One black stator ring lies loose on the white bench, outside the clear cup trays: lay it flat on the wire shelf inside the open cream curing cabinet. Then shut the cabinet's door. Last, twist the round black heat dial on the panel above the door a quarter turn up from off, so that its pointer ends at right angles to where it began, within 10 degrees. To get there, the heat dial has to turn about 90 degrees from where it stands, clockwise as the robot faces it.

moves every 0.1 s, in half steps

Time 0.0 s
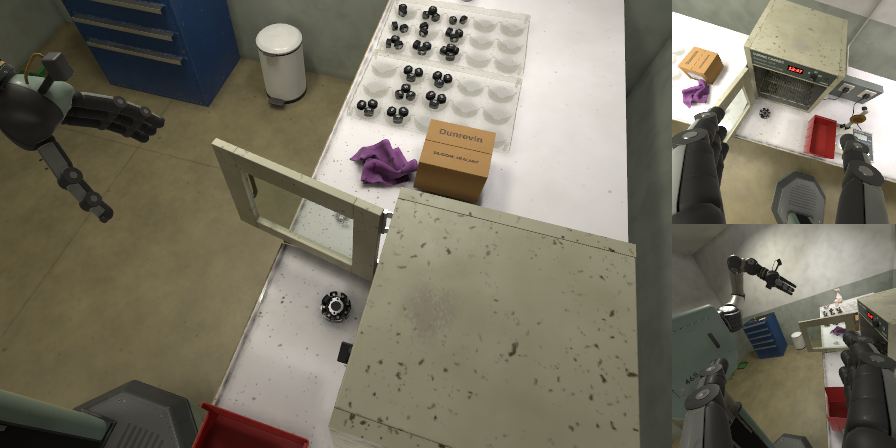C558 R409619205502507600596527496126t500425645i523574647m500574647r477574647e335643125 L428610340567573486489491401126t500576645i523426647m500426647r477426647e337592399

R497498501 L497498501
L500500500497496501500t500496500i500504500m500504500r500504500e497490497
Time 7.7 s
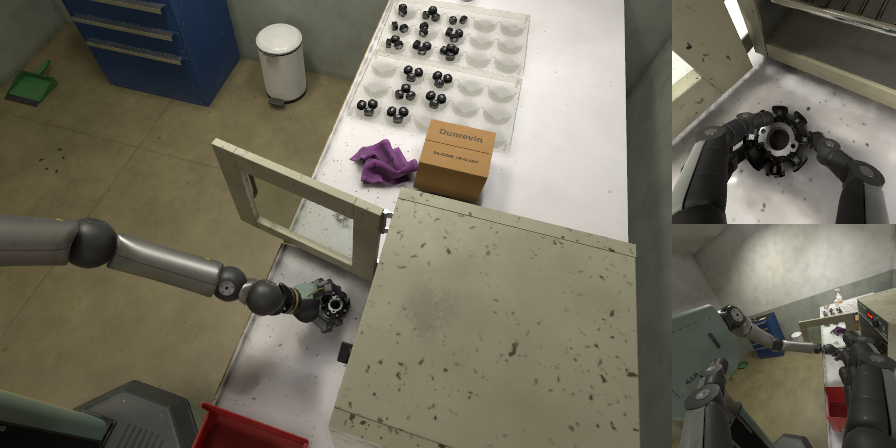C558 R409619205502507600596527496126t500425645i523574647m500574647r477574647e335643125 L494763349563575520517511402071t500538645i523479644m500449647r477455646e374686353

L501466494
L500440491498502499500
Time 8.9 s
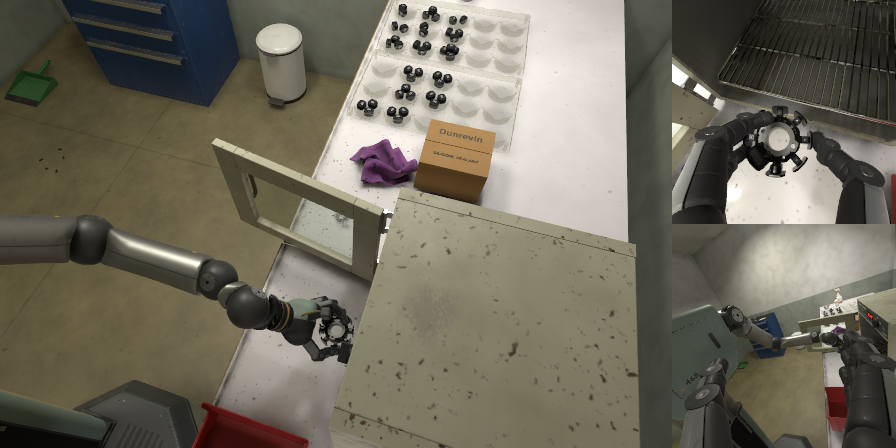C558 R409619205502507600596527496126t500425645i523574647m500574647r477574647e335643125 L495732323566575504494511401071t500538645i523480644m500449647r477455646e373686355

hold
hold
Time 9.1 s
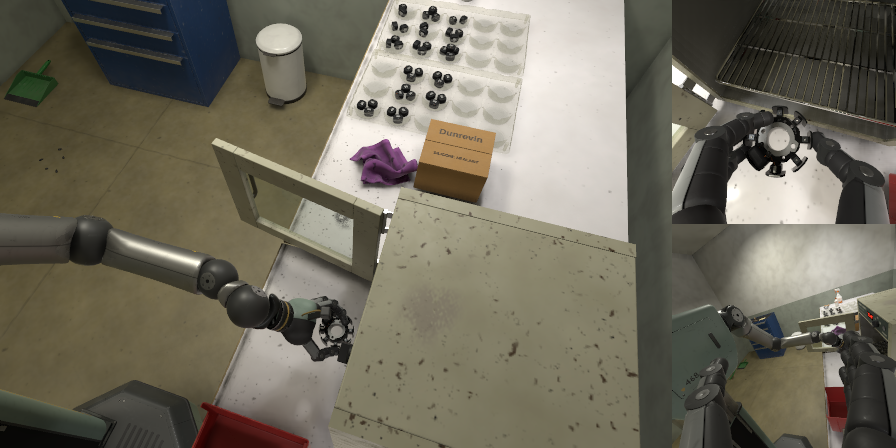C558 R409619205502507600596527496126t500425645i523574647m500574647r477574647e335643125 L495732323566575503494510401071t500538645i523480644m500449647r477455646e373686355

L508498497
L520500494
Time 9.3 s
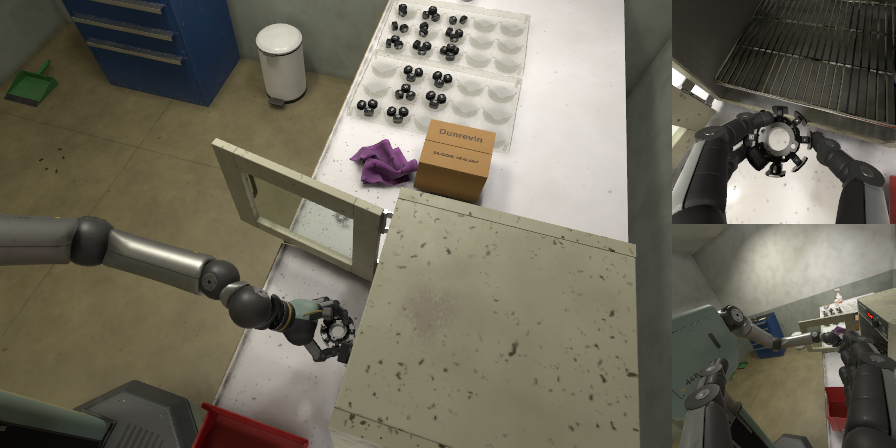C558 R409619205502507600596527496126t500425645i523574647m500574647r477574647e335643125 L496732323566575503494510401071t500538645i523480644m500449647r477455646e374686354

L540500485
L557504480
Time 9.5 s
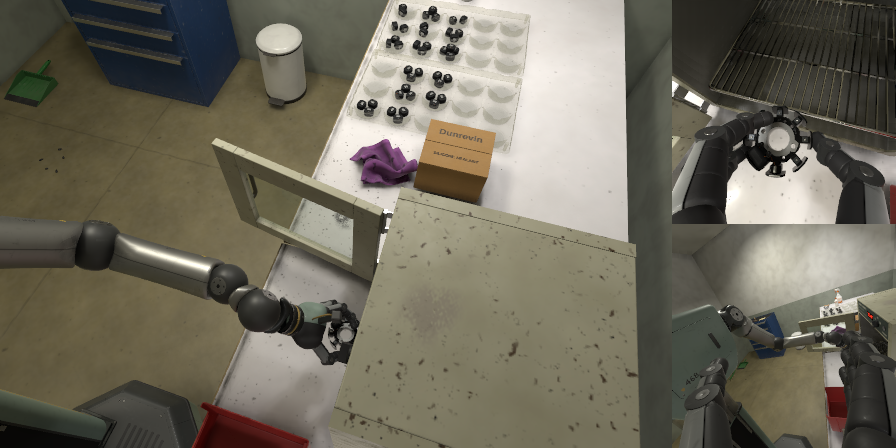C558 R409619205502507600596527496126t500425645i523574647m500574647r477574647e335643125 L502733321566575503494510401071t500538645i523480644m500449647r477455646e378686352

L576504477e576480457
L585506472e585470448
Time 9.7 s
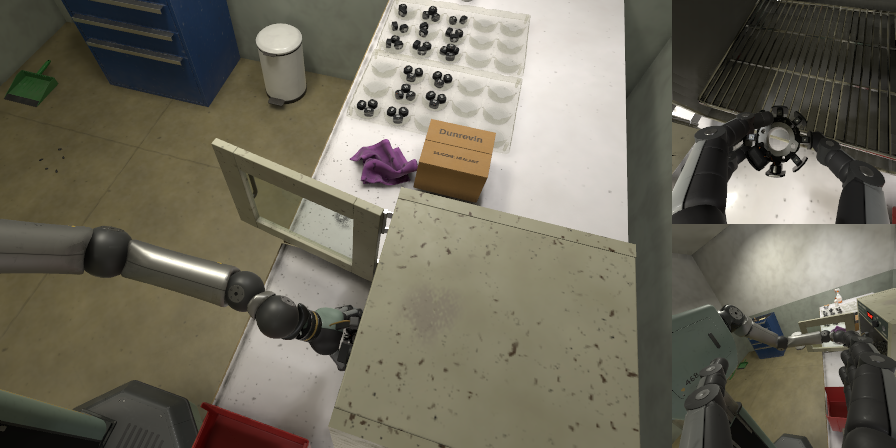C558 R409619205502507600596527496126t500425645i523574647m500574647r477574647e335643125 L511734318566575503494510401071t500538645i523480644m500449647r477455646e385684347

L587504471e586466440
L582506473e583460436
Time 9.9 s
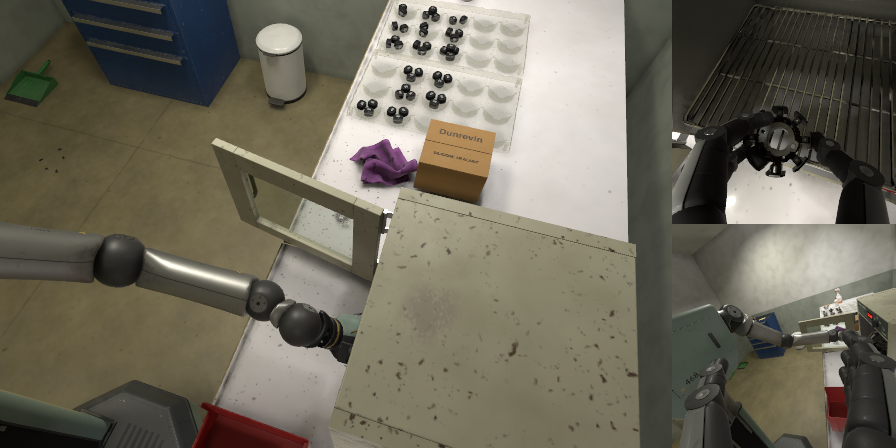C558 R409620205502507600596527496126t500425645i523574647m500574647r477574647e335643125 L521736315566575503494510401071t500538645i523480644m500449647r477455646e394680341

L566508479
L549510484
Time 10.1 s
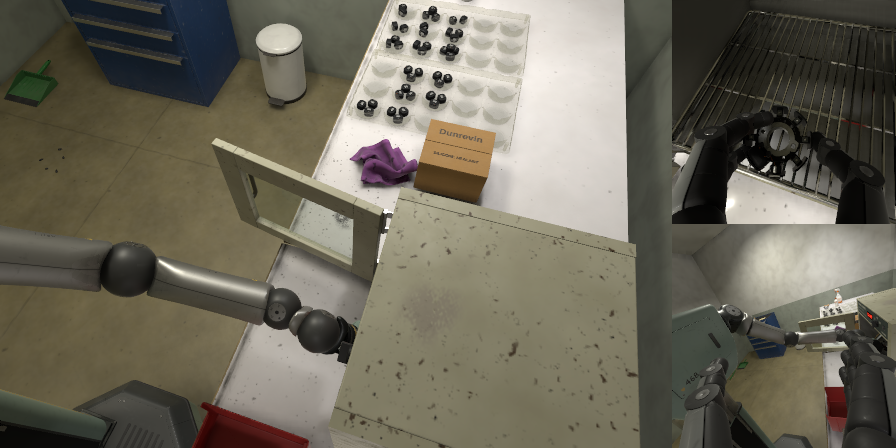C558 R409619205502507600596527496126t500425645i523574647m500574647r477574647e335643125 L528737313566575503494510401071t500538645i523480644m500449647r477455646e402676334

L531514490
L519516491
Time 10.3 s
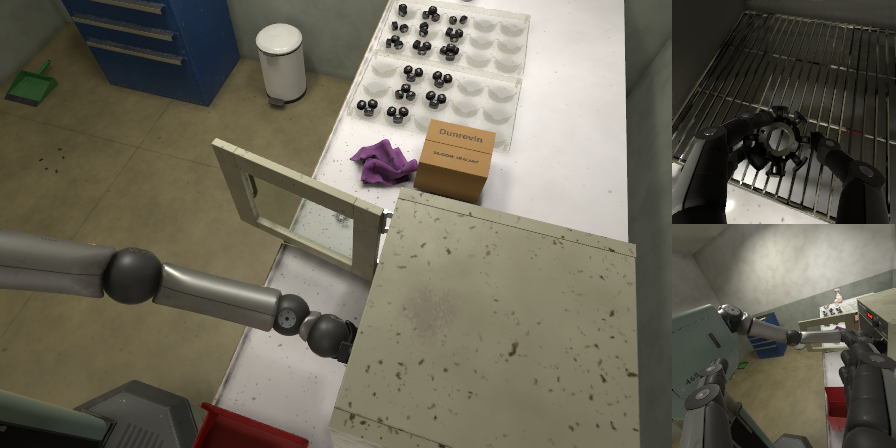C558 R409619205502507600596527496126t500425645i523574647m500574647r477574647e335643125 L531739312566575503494510401071t500538645i523480644m500449647r477455646e406673330

L511516496
L506516496t500475494m500526498r500520498
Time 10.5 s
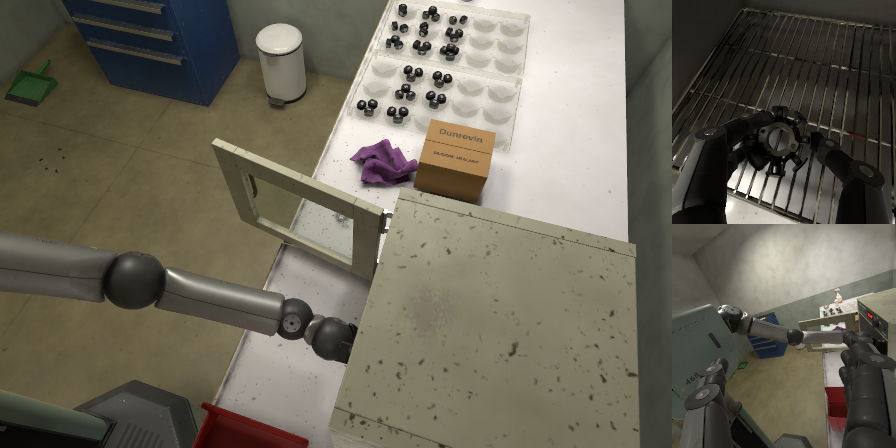C558 R409619205502507600596527496126t500425645i523574647m500574647r477574647e335643125 L533742311566575503494510401071t500538645i523480644m500449647r477455646e409671327

Lt500491499m500509500r500507500
L498500499t500501500m500499500r500500501
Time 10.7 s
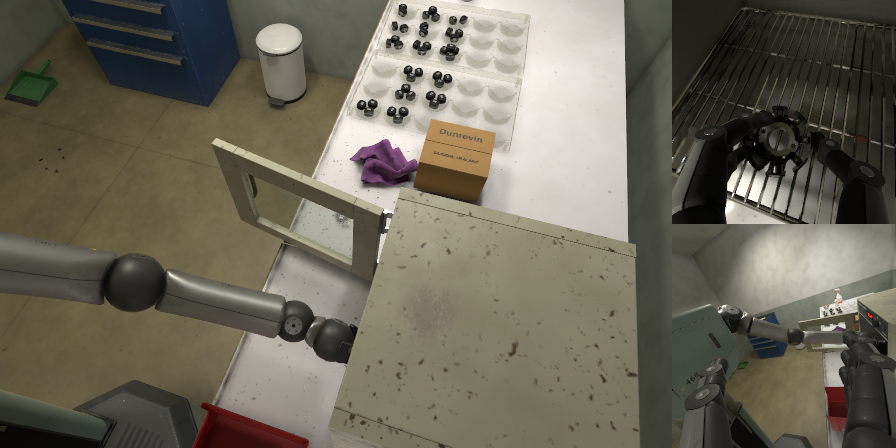C558 R409619205502507600596527496126t500425645i523574647m500574647r477574647e335643125 L533742311566575504494510401073t500539645i523480644m500449647r477454646e410670326

Li500499500r500499500
Li500498500m500499500
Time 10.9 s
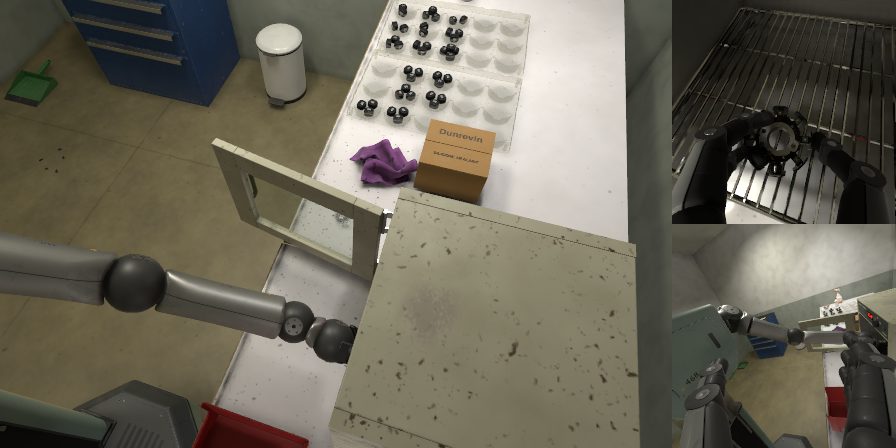C558 R409619204502507600596527496126t500425645i523574647m500574647r477574647e335643125 L533742311566575504494511401076t500541645i523479644m500447647r477453646e410670325

Lt500500499r500499500
L497500503t500502500i500496500m500497500r500497500
Lt500508500i500490501m500493500r500493500
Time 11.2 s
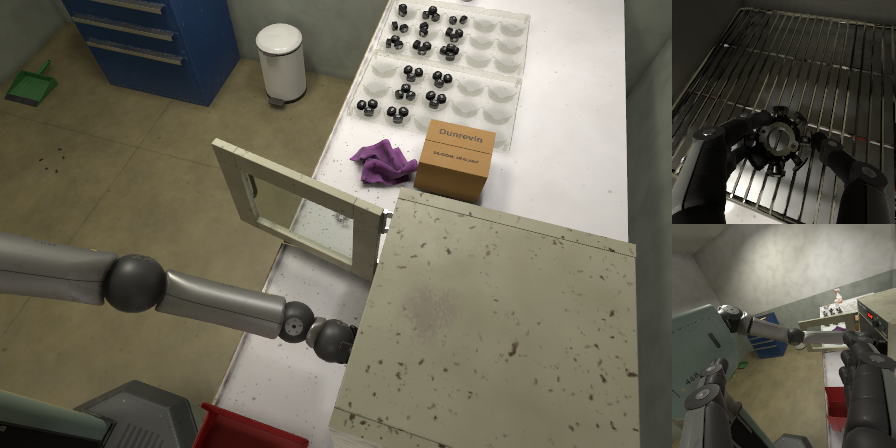C558 R409619204502507600596527496126t500425645i523574647m500574647r477574647e335643125 L533742311566575504494510401077t500542645i523477644m500447647r477453646e410670325

Lt500513500i500482502m500489500r500488500
Lt500513500i500477503m500490500r500484500
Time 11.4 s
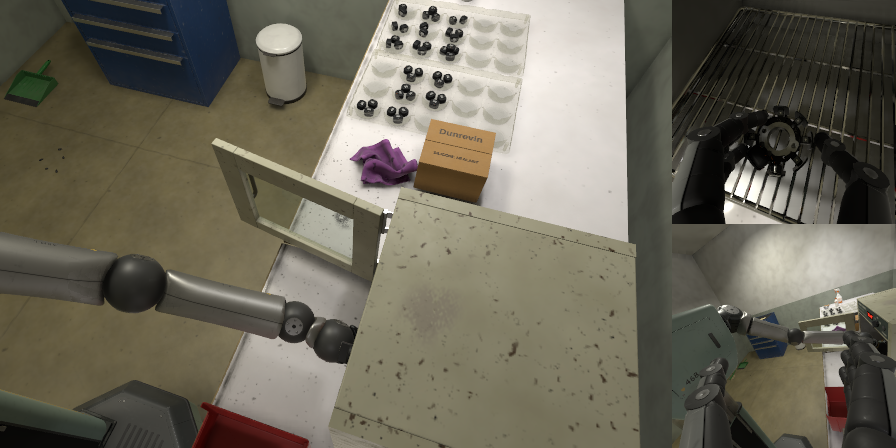C558 R409619204502507600596527496126t500425645i523574647m500574647r477574647e335643125 L533742311566575504494510401088t500547645i523470645m500441647r477449647e410670325

Lt500509500i500478502r500485499
Lt500504500m500499500
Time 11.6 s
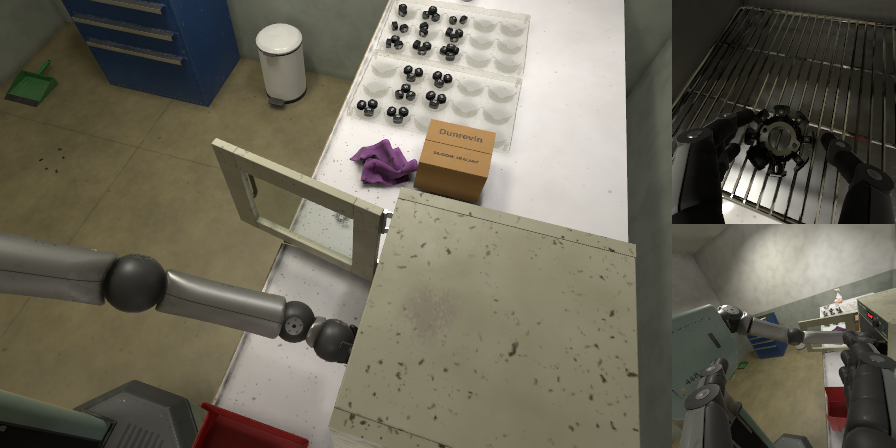C558 R409619205502507600596527496126t500425645i523574647m500574647r477574647e335643125 L533742311566575504494510401100t500554645i523455647m500436647r477438646e410670325

Li500492500r500501500
Lm500502500r500506501
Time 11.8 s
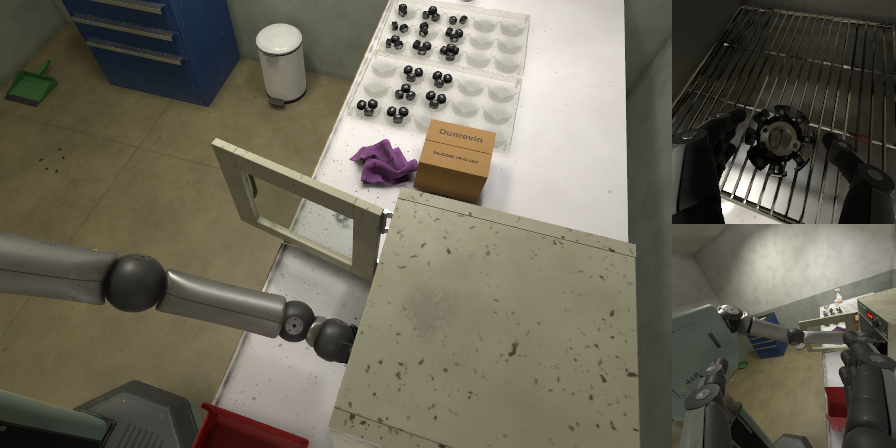C558 R409619205502507600596527496126t500425645i523574647m500574647r477574647e335643125 L533742311566575504494510401100t500554645i523449647m500436647r477435646e410670325

Lm500503500r500508501
Lm500503500
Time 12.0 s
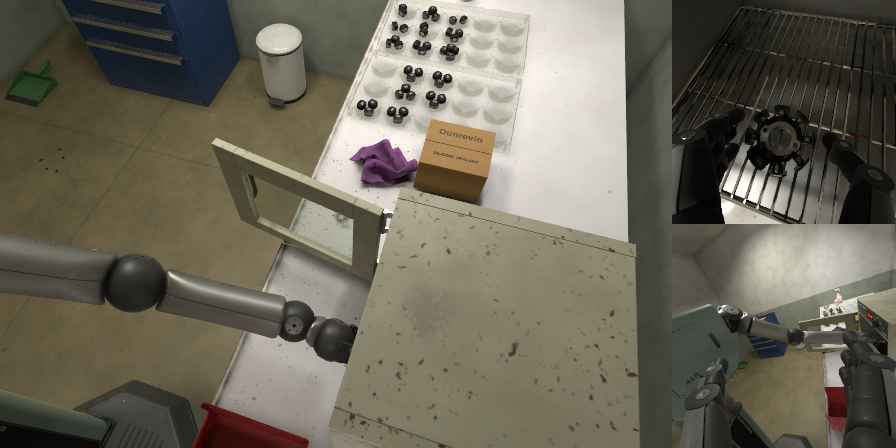C558 R409619205502507600596527496126t500425645i523574647m500574647r477574647e335643125 L533742311566575504494510401099t500554645i523448647m500437647r477440647e410670325

Lm500503500r500505500
Lm500503500
Lm500503500r500504500
Lm500503500r500504500
Lm500503500
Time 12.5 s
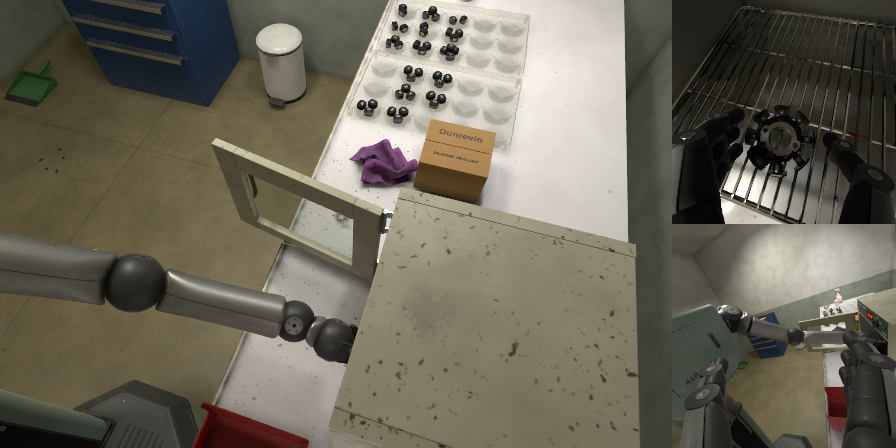C558 R409619205502507600596527496126t500425645i523574647m500574647r477574647e335643125 L533742311566575504494510401095t500555645i523448647m500442647r477444646e410670325

Lm500503500
L493494501m500503500
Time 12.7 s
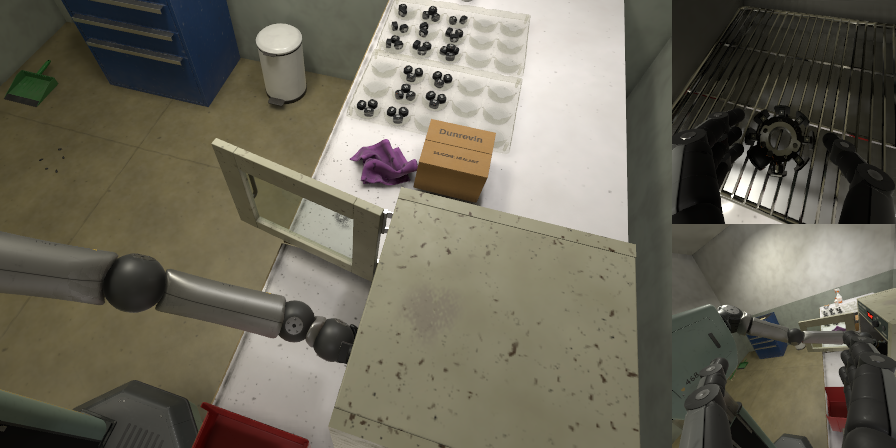C558 R409619205502507600596527496126t500425645i523574647m500574647r477574647e335643125 L533742311566575504494510401093t500555645i523448647m500444647r477445646e410670325

L485486504m500503500
L472474509t500499500i500502500m500501500r500504500
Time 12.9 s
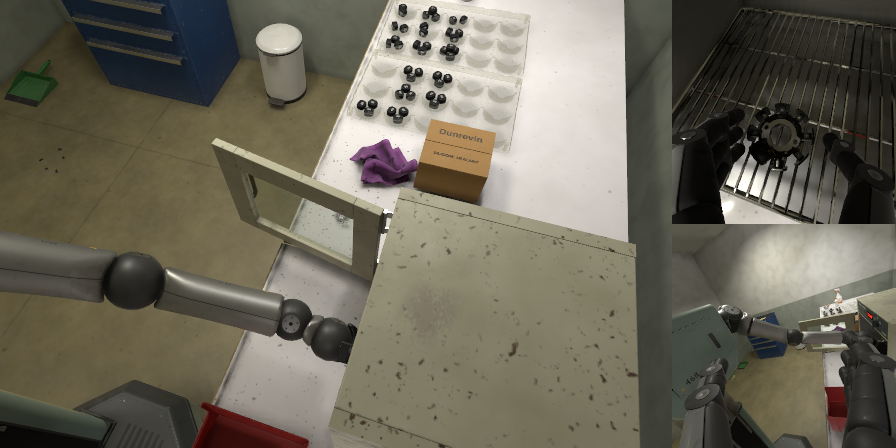C558 R409619204502507600596527496126t500425645i523574647m500574647r477574647e335643125 L531741312566575504494510401092t500555645i523448647m500445647r477446646e408672327

L449458517501504498500t500495500i500506500m500504500r500506500
L426452524502508496500t500492500i500509500m500507500r500509500e432540579
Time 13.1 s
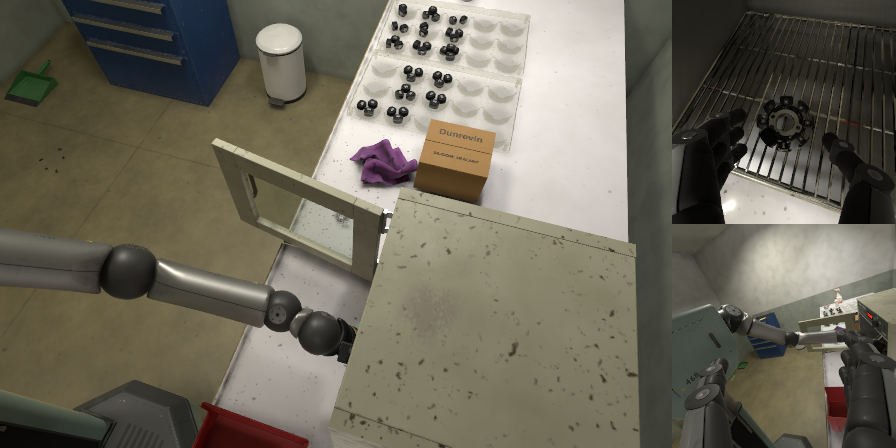C558 R409619204502507600596527496126t500425645i523574647m500574647r477574647e335643125 L525736313567574503492511401088t500553645i523451647m500447647r477450646e402676334

L409458532502516495500t500490500i500511500m500510500r500510500
L399468534505522494500t500491500i500511500m500511500r500511500
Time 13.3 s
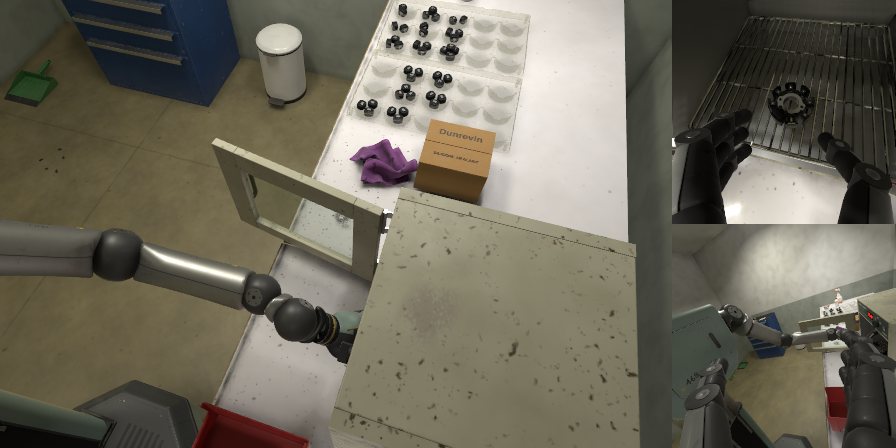C558 R409619205502507600596527496126t500425645i523574647m500574647r477574647e335643125 L515732317569573499486513402077t500547645i523457647m500453647r477456646e393680344

L394474536506524492500t500493500i500512500m500511500r500512500
L396476537505526489500t500494500i500512500m500512500r500512500e406498594
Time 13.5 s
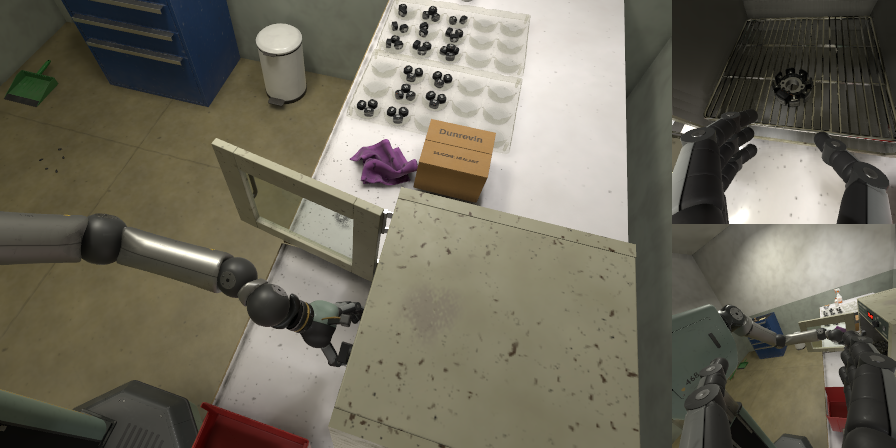C558 R409619205502507600596527496126t500425645i523574647m500574647r477574647e335643125 L504729321571570495478516404067t500544645i523464647m500459647r477463646e382683353

L398474538505528489500t500494500i500512500m500512500r500512500e407482595
L401464541505526489500t500492500i500512500m500512500r500512500e412468590
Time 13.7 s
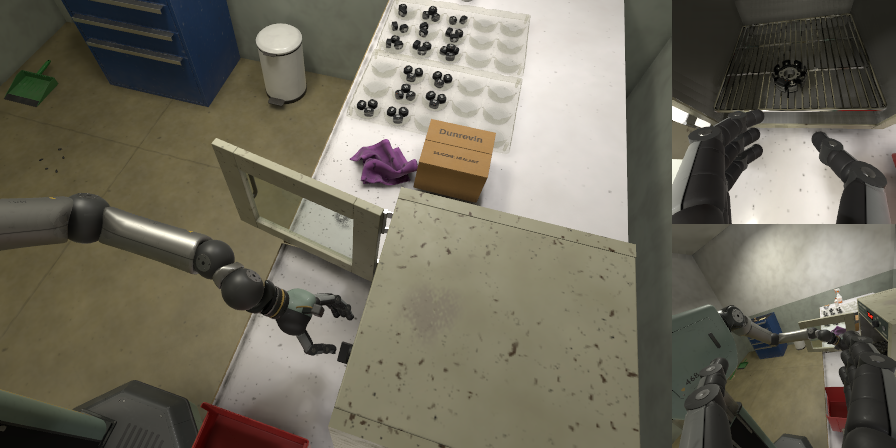C558 R409619205502507600596527496126t500425645i523574647m500574647r477574647e335643125 L493726325573568489469519407057t500541645i523471647m500466647r477470647e371681364

L410452545505526489500t500490500i500512500m500512500r500512500
L425436550503524488500t500489500i500506500m500512500r500510500
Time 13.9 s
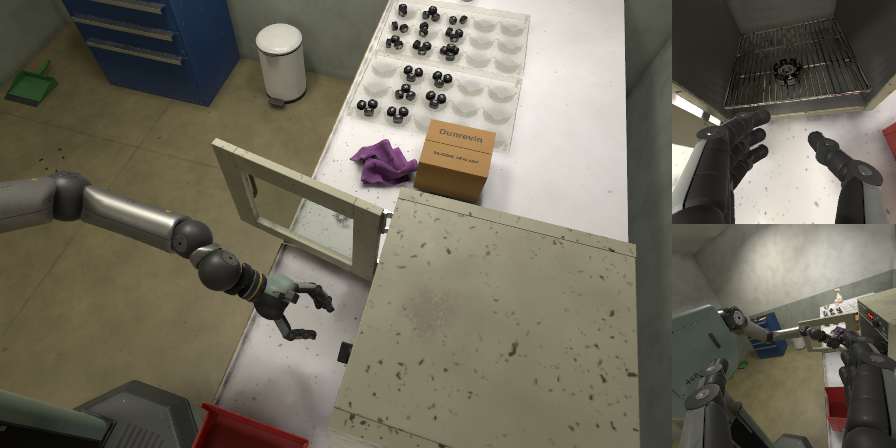C558 R409619205502507600596527496126t500425645i523574647m500574647r477574647e335643125 L484720330575565483461522411045t500536645i523477647m500473647r477477647e362676374

L446424553503522488500t500488500i500506500m500506500r500505500
L463414554501518487500t500488500m500506500r500503500
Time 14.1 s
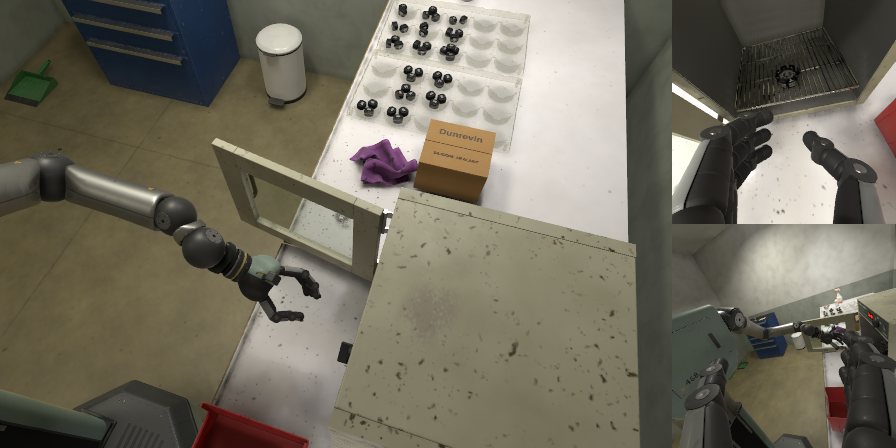C558 R409619205502507600596527496126t500425645i523574647m500574647r477574647e335643125 L478711335576561478456525414034t500529645i523480647m500478647r477480646e355670381

L478406554501516487500t500498499i500503499m500502499
L489402554501514487500t500489497i500507498m500509498r500507499e477448538
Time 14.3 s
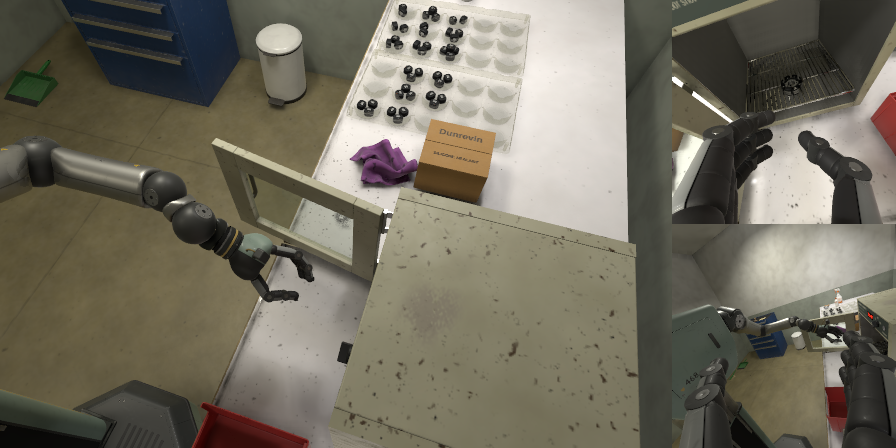C558 R409619205502507600596527496126t500425645i523574647m500574647r477574647e335643125 L477700341578558474452528417029t500526645i523482647m500480647r477481646e350664386

L493402554500512489500t500498500i500501500m500502500r500501500
L493402554500512489500t500496500i500499500
